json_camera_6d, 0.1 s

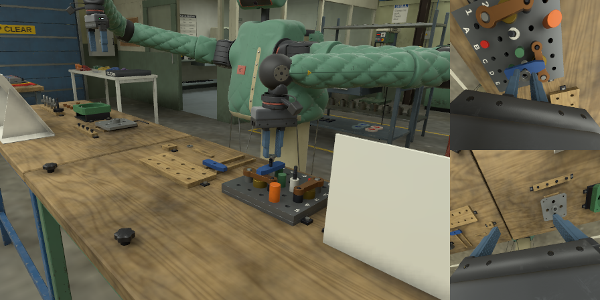R -487 -392 1260, -1 95 31, -64 -24 73, 110. L 125 7 865, -1 95 30, -97 6 -22, 22. Base. Camera 382, 1 -95 -31
{"right": {"position": [-0.487, -0.392, 1.260], "rotation": [-0.766, 0.191, -0.614, -0.643, -0.244, 0.726], "gripper": 0.110}, "left": {"position": [0.125, 0.007, 0.865], "rotation": [0.225, 0.296, -0.928, -0.974, 0.057, -0.218], "gripper": 0.022}, "base": [0.000, 0.000, 0.000]}

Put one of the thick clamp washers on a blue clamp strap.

{"right": {"position": [-0.487, -0.392, 1.260], "rotation": [-0.766, 0.192, -0.614, -0.643, -0.243, 0.726], "gripper": 0.110}, "left": {"position": [0.124, 0.006, 0.866], "rotation": [0.225, 0.296, -0.928, -0.974, 0.057, -0.218], "gripper": 0.000}, "base": [0.000, 0.000, 0.000]}
